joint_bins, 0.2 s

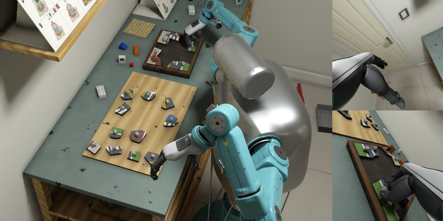R joints 125 133 -100 59 -75 79 103, 72 -737 50, -2 0 -100, 100 1 -2, 5, tips 15 32 124, 16 59 125, 6 44 72. L joints 135 61 -63 107 98 -115 48, 388 311 475, 0 0 -100, -100 0 0, 96, tips 15 12 123, 21 -106 124, 4 -106 125. Torso joints 270. Base. Camera 583 1066 1509, -15 -68 -72, -98 19 2

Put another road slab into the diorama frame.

128 128 128 128 128 128 128 17 128 126 128 128 130 128 128 128 128 128 128 128 128 128 128 128 255 128 128 128 128 128 128 128 128 128 128 128 128 128
